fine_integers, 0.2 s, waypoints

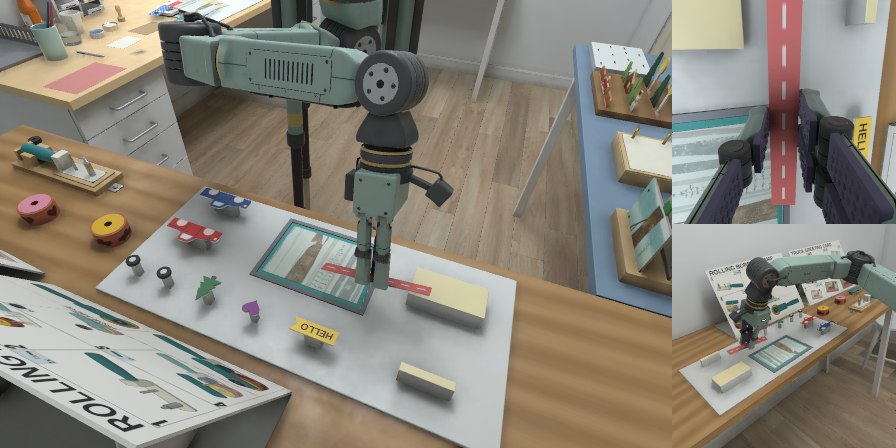R 765 32 76, 35 -2 -94, 86 -38 33, 20. Base. Camera 1110 -30 496, -72 1 -69, 0 100 2
76455,3164,7609,24116,16033,4152,1958,0,0,0

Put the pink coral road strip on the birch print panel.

71882,1013,6909,23901,15886,4537,1481,5,2,0
